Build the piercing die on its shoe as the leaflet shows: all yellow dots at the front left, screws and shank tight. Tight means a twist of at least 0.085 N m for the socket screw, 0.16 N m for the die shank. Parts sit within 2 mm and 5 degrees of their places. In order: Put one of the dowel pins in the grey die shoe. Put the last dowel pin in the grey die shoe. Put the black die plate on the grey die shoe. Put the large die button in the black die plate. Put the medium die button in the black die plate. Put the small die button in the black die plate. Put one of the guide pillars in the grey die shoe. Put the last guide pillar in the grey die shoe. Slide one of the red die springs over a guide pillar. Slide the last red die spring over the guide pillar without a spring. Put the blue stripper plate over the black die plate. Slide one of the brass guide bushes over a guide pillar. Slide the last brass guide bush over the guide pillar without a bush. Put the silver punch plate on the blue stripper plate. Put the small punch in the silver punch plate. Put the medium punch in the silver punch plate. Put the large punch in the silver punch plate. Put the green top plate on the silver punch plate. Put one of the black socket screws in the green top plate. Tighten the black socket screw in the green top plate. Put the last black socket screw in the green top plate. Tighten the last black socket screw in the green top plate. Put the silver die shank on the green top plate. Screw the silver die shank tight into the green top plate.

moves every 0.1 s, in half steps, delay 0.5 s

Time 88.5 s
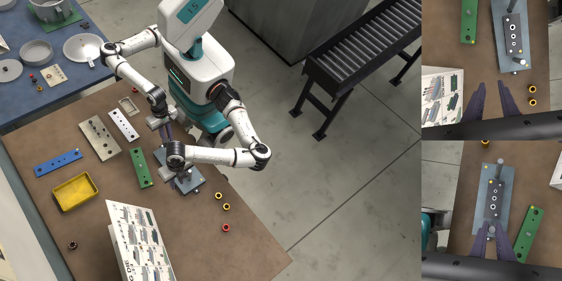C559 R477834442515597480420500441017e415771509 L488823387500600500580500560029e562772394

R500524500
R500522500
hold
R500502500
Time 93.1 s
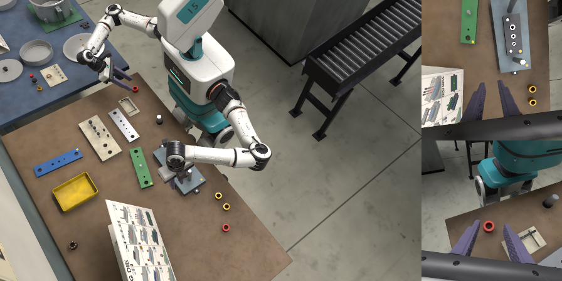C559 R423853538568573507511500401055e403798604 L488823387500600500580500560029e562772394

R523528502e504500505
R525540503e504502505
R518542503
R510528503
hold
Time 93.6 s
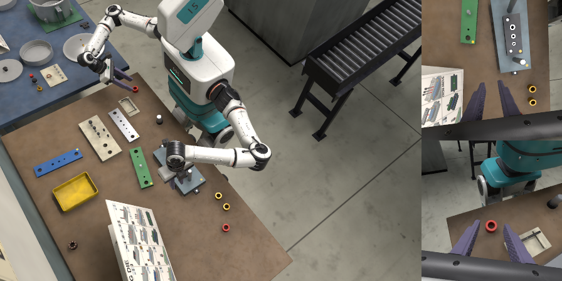C559 R423854539568573508511500401055e403799604 L488823387500600500580500560029e562772394

hold
R498500499500500500464
hold
hold
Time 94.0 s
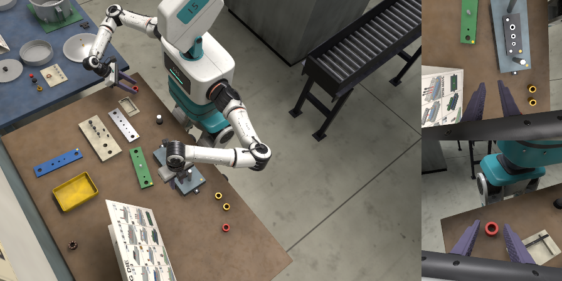C559 R428861540568573508512500401055e403799605 L489823387500600500580500560029e562772394

hold
hold
hold
R500498500
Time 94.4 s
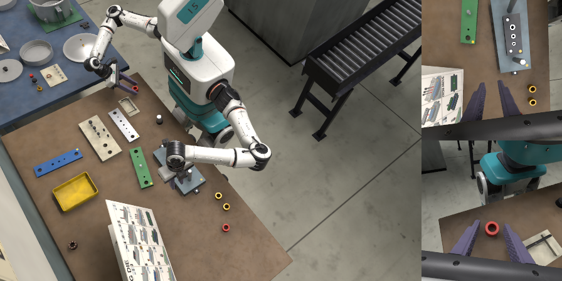C559 R428863540568573508512500401055e404800605 L488823387500600500580500560029e562772394

R500488500
R500476500
R500466500
R502464501
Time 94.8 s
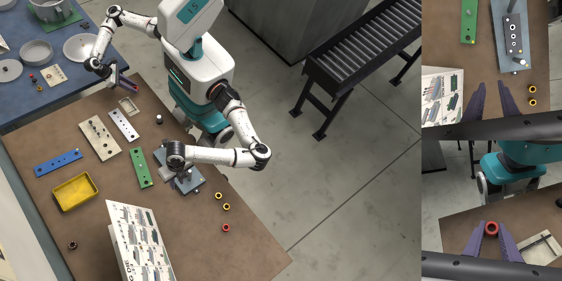C559 R428863540568573508512500401031e404800605 L488823387500600500580500560029e562772394

R502478501
R500492500
hold
hold
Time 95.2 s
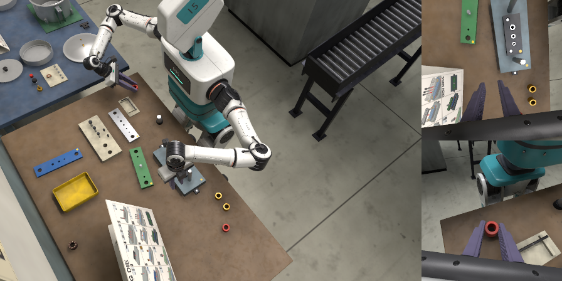C559 R428859540568573508511500401031e404799605 L488823387500600500580500560029e562772394

R507480487500506500500
R514456473500512500500
R520436458500518500500
R528424444500524500500
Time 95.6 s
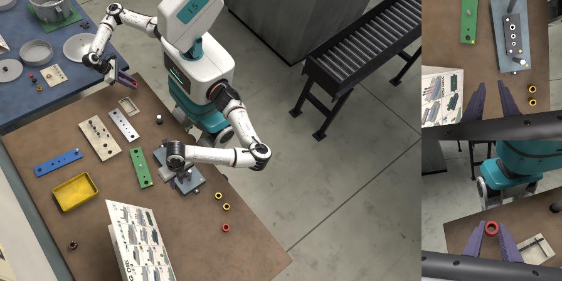C559 R428855540568573508512500401031e404798606 L488823387500600500580500560029e562772394

R533426433498526499500
R539434425498526499500
R542446417500528497500e480492466
R544458411500528497500e477492456
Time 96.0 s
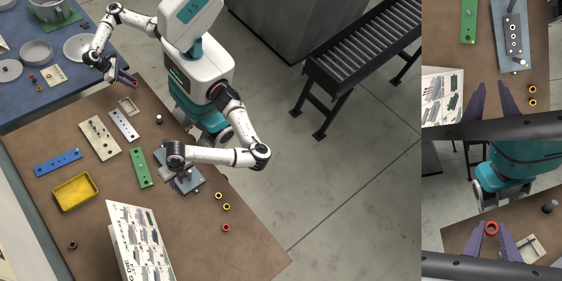C559 R431847534568573502503500400031e403796605 L489823387500600500580500560029e562772394

R546468408498526499500e475494445
R546476405498526499500e475498445
R547482403498528499500
R547486403498528499500
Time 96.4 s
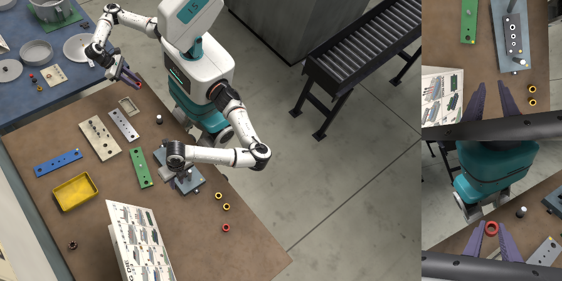C559 R438833521567574491486500401031e401795602 L488823387500600500580500560029e562772394

R545488402497528500500
R545490402497528500500
R545488402498528499500e490478414
R545488402498526499500
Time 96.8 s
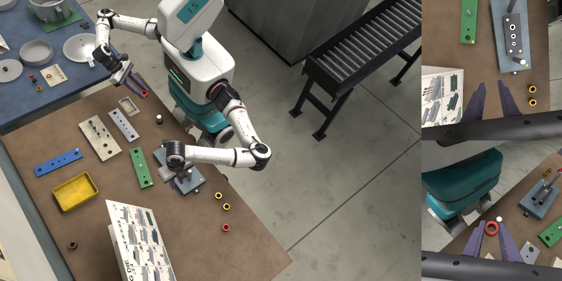C559 R449826498564573477465501406031e394793586 L489823387500600500580500560029e562772394

R545488402497526500500
R544488404497528500500
R544492404499528502500
R543502405499528502500
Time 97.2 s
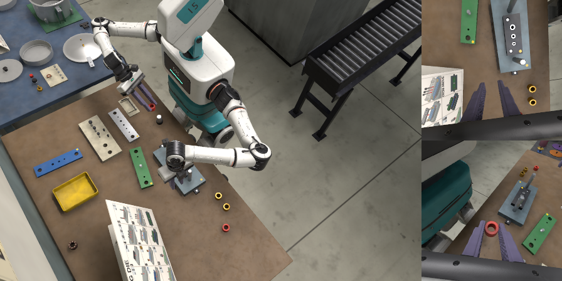C559 R458824480559573466449501414031e391792573 L488823387500600500580500560029e562771394

R534518418497524500500
R525530437497520500500
R515536459498516499500e514502463
R507534476500512500500
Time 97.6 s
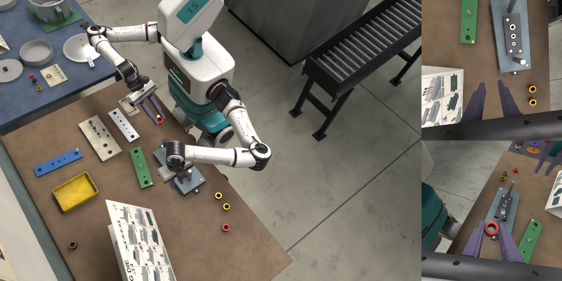C559 R469821459551573455433501426031e391786553 L488823387500600500580500560029e562771394

R501520488499506502500
hold
hold
hold
